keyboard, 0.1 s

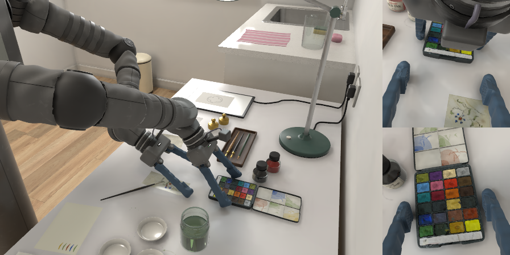R 112 603 655, 57 80 -21, -35 0 -94, 107. L 14 602 692, 81 50 -30, -35 0 -94, 109. Camera 622, 0 53 85, 100 -1 0

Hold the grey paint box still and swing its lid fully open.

R> z2
